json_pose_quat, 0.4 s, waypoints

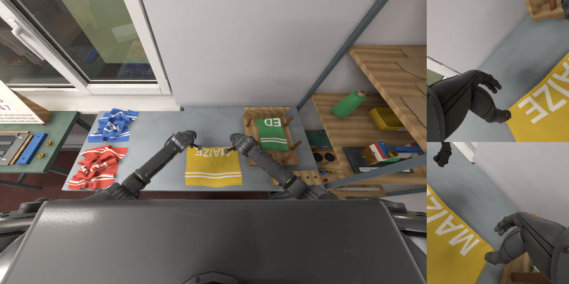R 467 -110 69, 0 0 -100, 99 11 0, 46, tips 12 10 105, 20 69 105, 6 69 106, -9 34 56, -18 33 50. L 485 113 68, 0 0 -100, -99 11 0, 46, tips 13 -10 104, 20 -69 105, 5 -69 105, -9 -34 55, -18 -33 50. Base. Head 0 62. Camera 117 0 761, 47 0 -88, 0 -100 0
{"right": {"position": [0.467, -0.110, 0.069], "rotation": [0.000, 0.666, 0.746, -0.001], "gripper": 0.046, "thumb": [0.012, 0.010, 0.105], "index": [0.020, 0.069, 0.105], "middle": [0.006, 0.069, 0.106], "ring": [-0.009, 0.034, 0.056], "little": [-0.018, 0.033, 0.050]}, "left": {"position": [0.485, 0.113, 0.068], "rotation": [0.000, -0.666, 0.746, 0.002], "gripper": 0.046, "thumb": [0.013, -0.010, 0.104], "index": [0.020, -0.069, 0.105], "middle": [0.005, -0.069, 0.105], "ring": [-0.009, -0.034, 0.055], "little": [-0.018, -0.033, 0.050]}, "base": [0.000, 0.000, 0.000], "head": [0.001, 1.081]}

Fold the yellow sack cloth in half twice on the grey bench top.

{"right": {"position": [0.413, -0.075, 0.067], "rotation": [0.001, 0.464, 0.886, 0.002], "thumb": [0.013, 0.010, 0.105], "little": [-0.017, 0.033, 0.050]}, "left": {"position": [0.478, 0.081, 0.067], "rotation": [0.000, -0.466, 0.885, -0.001], "thumb": [0.013, -0.010, 0.105], "middle": [0.006, -0.068, 0.105], "little": [-0.018, -0.032, 0.050]}}
